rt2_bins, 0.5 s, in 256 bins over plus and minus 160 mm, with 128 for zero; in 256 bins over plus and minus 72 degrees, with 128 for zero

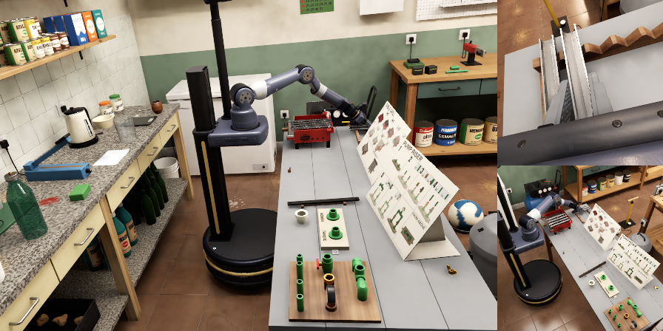R 780 271 39, 76 -1 -65, -1 -100 1, 24. Base. Camera 405 -1937 914, -16 88 -44, 99 13 -10

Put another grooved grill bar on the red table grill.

0 113 128 177 128 128 128 255 128 128 128
